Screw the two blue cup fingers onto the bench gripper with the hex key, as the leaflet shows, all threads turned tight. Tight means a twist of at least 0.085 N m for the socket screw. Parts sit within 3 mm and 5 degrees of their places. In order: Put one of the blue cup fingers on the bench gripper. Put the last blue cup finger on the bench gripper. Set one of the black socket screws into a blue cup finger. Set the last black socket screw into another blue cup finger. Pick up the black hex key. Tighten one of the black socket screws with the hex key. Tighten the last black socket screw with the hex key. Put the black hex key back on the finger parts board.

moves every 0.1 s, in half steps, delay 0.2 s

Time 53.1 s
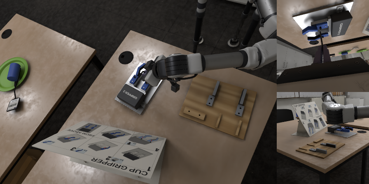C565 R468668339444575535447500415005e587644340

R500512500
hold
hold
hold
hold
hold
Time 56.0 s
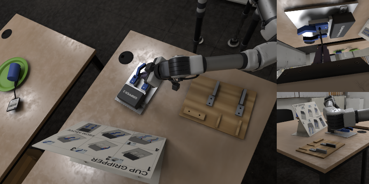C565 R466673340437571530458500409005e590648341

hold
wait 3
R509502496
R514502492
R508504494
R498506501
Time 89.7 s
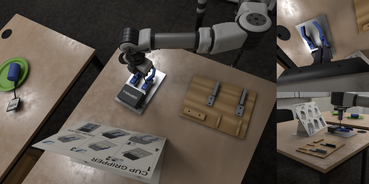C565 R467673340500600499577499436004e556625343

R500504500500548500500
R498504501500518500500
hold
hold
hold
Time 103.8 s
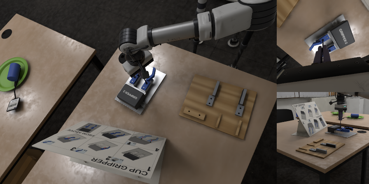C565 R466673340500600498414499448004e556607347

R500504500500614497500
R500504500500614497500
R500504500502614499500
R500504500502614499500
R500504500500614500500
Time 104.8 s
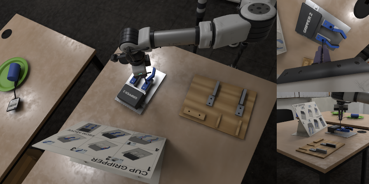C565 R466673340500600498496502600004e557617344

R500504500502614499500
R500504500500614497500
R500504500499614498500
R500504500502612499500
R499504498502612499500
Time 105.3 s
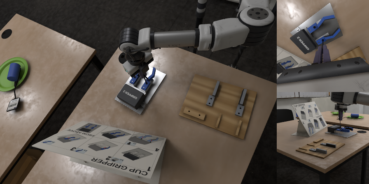C565 R466673340500600498578501563004e557620343

R498504501500614497500
R498504501499614498500
R500504500500610500500
R500504500502592499500
R499504498502572499500
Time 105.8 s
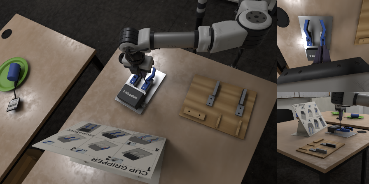C565 R467673340500600498590499457004e556623343

R499504498502560499500
R500504500500558500500
R500504500500558500500
R500504500499556498500
R499504498499536498500
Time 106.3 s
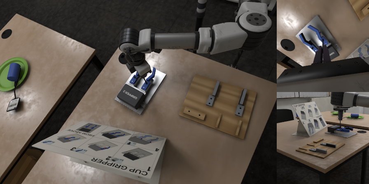C565 R467673340500600499548499412004e557624343

hold
hold
R500504500499492498500
R500506500499480498500
R499506498500474500500
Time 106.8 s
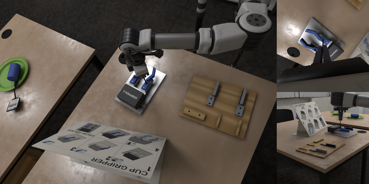C565 R467673340500600499530499404005e557625343

R499506498500474500500
R499506498500482500500
hold
hold
hold
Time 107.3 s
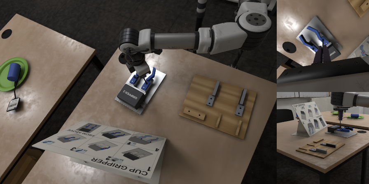C565 R466673340500600499546499411004e556624343

hold
R498486501500496500500
R492466506500490500500
R468454520500462500500
R447458535500434500500
R443480538500430500500
R456500528500444500500
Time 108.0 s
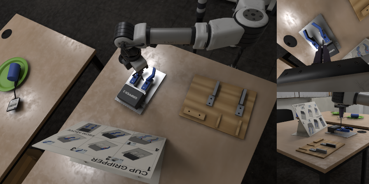C565 R462666343500600499562499421004e554621344

R474514516500468500500
R492518506
R500514500
hold
hold
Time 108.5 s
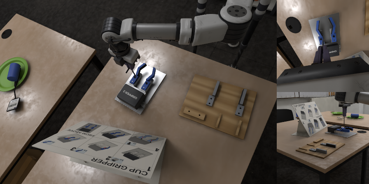C565 R454667348501600499584499446004e544619348

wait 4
R490504507500498500500
R484510512
R487514509
R495514503
R498512501
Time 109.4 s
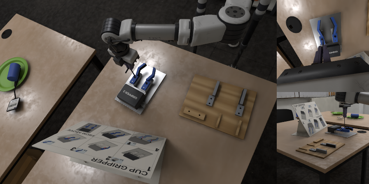C565 R453669349501600499585499447004e542620348

R498512501
R500510500
R500510500
hold
hold
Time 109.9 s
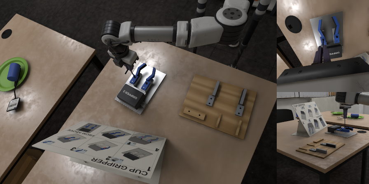C565 R452672350501600499585499447004e542622348

hold
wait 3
R500502500500522500500
R501500502501550502500
R501500502501580502500
R501502502500598500500
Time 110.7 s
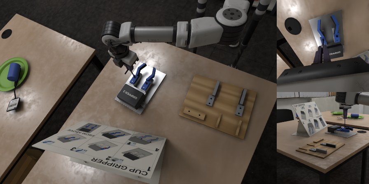C565 R452672350501600499578499438004e542622348

R500502500500598500500
R500502500502584499528
R500502500502550499500
hold
hold
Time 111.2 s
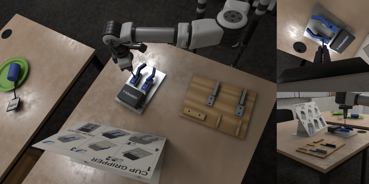C565 R452672350500600499517499402004e542624348

hold
hold
R500496500500498500500
R499484498500484500500
R499472498500464500500
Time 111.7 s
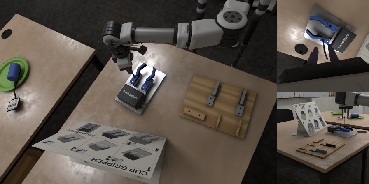C565 R452672350500600499510499400032e542624348

R499468498500432500500
R499472498500402500500
R500484500499388498500
R500494500499384498500e495494503
R499500498499384498500
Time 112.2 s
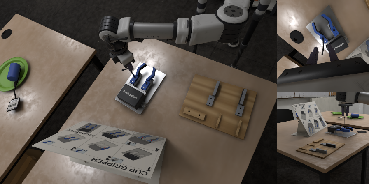C565 R452666350500600500562499421032e542620349

R499500498499384498500
R500500500499384498500
R500500500497384500500
R499500498496384498500
R497500500496384498500
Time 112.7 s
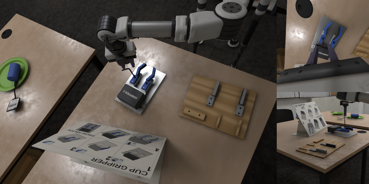C565 R452665349502600500599498515032e541618350

R497500500496384498500
R498500501497386500500
R500500500497386500500
R502500499494384499500
R500500500494384499500
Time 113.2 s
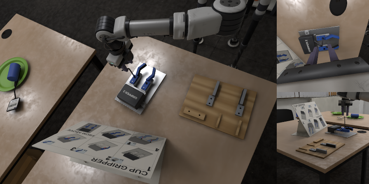C565 R451665349504600500537499593032e539614351

R500500500494384499500
R500500500496384501500
R500500500496384501500
R500500500496384501500
R500500500496384498500
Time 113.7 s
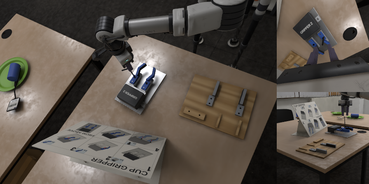C565 R451665349504600500437503578032e540610352

R500500500496384498500
R500500500494384499500
R500500500494384499500e504492502
R500500500496386501500e502504496
R500502500496384501500
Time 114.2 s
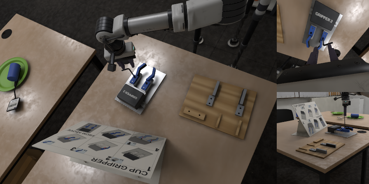C565 R451665349504600500401504484032e539606354

R500500500494388499500
R500498500496404498500
R500500500497424500500
R500500500498456501500
R500500500500484500500
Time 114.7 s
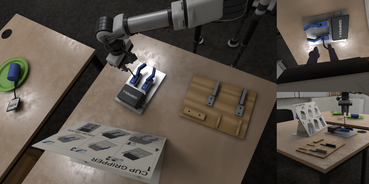C565 R451665349504600500456502410032e539603355

hold
hold
hold
R499512498503488498500
R499524496507478495500
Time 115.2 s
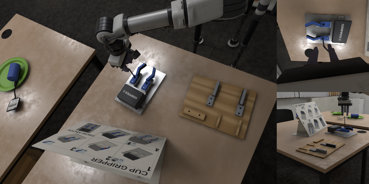C565 R451665349504600501469502405032e539602355

R500532497505482497500
R500530500502492499468
R500520500
hold
hold
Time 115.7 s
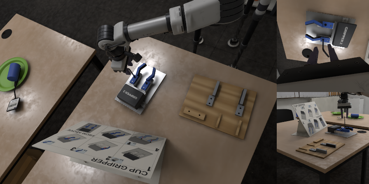C565 R451671349506600504480505402032e538606355

hold
hold
hold
hold
R500500500500504500500
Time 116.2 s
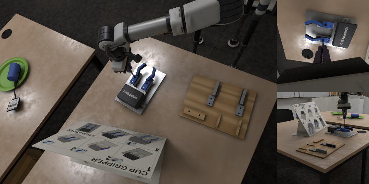C565 R451672349506600504480505402004e538606355

R501500502500524503500
R502500503499548506500
R504500502500578507500
R505500504500600507500
R503502505499612506500
R503502505498614504500
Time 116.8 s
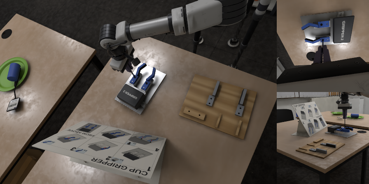C565 R452672349503600502448503414004e540607353

R502502503501614502500
R501502502503614500500
R501502502503616498500
R501502502502616499500
R501502502502614499500
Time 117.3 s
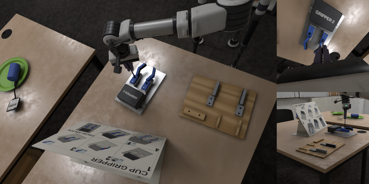C565 R452672350500600499400500500004e543610351

R501504502503614498500
R500504500503614498500
R500504500502616499500
R500504500502616499500
R500504500502614499500
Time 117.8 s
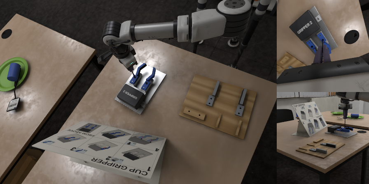C565 R452672350500600499449501586004e543615349

R500504500502614499500
R501504502502614499500
R500504500502614499500
R500504500502616499500
R500504500502616499500
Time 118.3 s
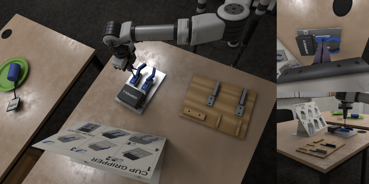C565 R452672350500600499540501592004e543619348

R498504501502614499500
R498504501502614499500
R498504501502614499500
R500504503502614499500
R500504503502616499500
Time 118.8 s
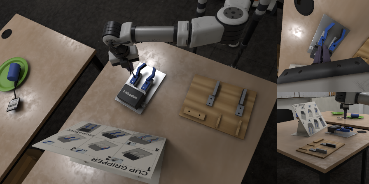C565 R452672350501600498600499502004e542621348

R501504502502616499500
R500504500503612498500
R500504500503600498500
R501504502502584499528
R501504502502550499500
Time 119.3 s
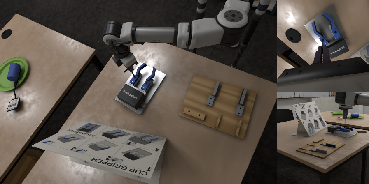C565 R452673350500600498552499415004e542623348

R501504502502518499500
hold
hold
hold
R498496501500496500500
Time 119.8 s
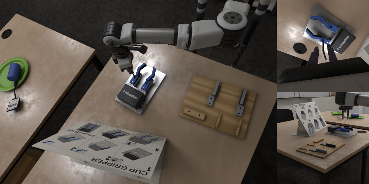C565 R452673350500600499515499401032e542624347

R498484501500484500500
R500470500500466500500
R499466498500432500500
R499470498499402498500
R500484500499386498500
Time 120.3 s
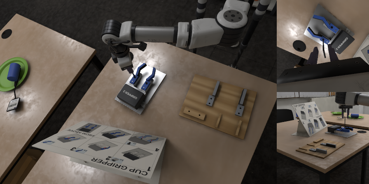C565 R452671350500600499523499403032e542623348

R500494500499382498500
R499500498499382498500
R499500498499384498500
R499500498497384500500
R500500500497384500500
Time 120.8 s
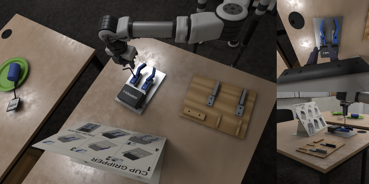C565 R452666350502600500591498459032e541618349

R500500500496382498500
R499500498496382498500
R498500501497384500500
R500500500497384500500e494496502
R500500500496382498500
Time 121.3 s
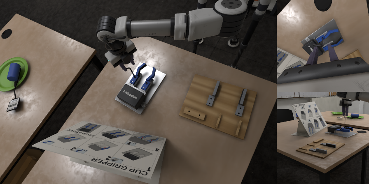C565 R452666349503600499573498568032e540615351

R500500500496382498500
R500500500494384499500
R500500500494384499500
R498500501496384501500
R500500500496382501500
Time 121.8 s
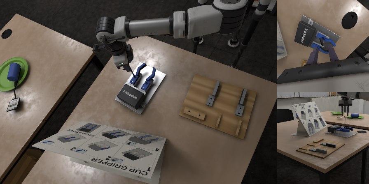C565 R452666349504600500476501597032e540612351

R500500500494382499500
R502500499494384499500
R500500500494384499500
R502500499494382499500
R500500500496382501500e502500499
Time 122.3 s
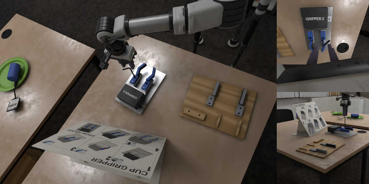C565 R452666350504600500404504527032e540607353

R500500500496384501500
R500500500497384500500
R500498500494386499500
R500500500496402498500
R499500498497424500500
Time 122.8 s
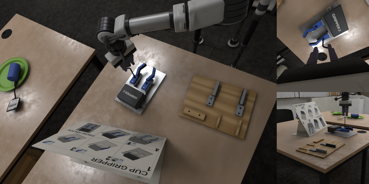C565 R452666350503600500430503429032e540605354

R500500500498456501500
R500500500500484500500
R500500500
hold
hold
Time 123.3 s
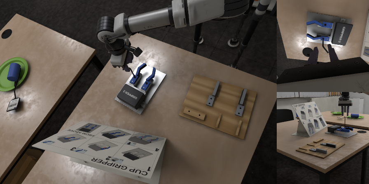C565 R452666350503600500480501402032e540602355

R501512502500500503500
R503524500498500504500
R502530499
R502530499500500503468
R500520500
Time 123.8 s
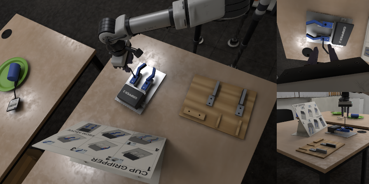C565 R452668350502600500480500402032e541602355

R500508500500500500500
hold
hold
hold
hold
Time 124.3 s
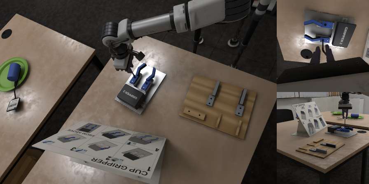C565 R452672350501600500479500402011e541604354

hold
R500500500500504500500
R500500500500524500500
R500500500500548500500
R500500500501578502500
R500502500501600502500
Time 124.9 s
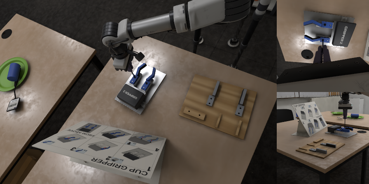C565 R452672350501600499473500404004e541604354

R501502502501612502500
R501502502500614500500
R500502500502614499500
R500502500503614500500
R500502500503616500500
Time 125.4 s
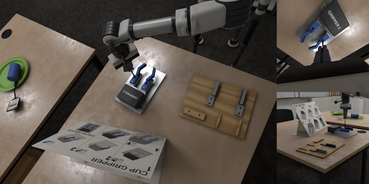C565 R452672350500600498409500459004e542608352

R500502500502616499500
R498504501502614499500
R498504501502614499500
R501504502503614500500
R500504500503616500500
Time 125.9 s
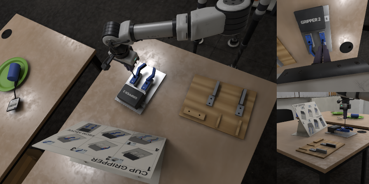C565 R452673350501600499419501558004e542613350

R500504500502616499500
R500504500502614499500
R500504500502614499500
R500504500502614499500
R500504500502614499500
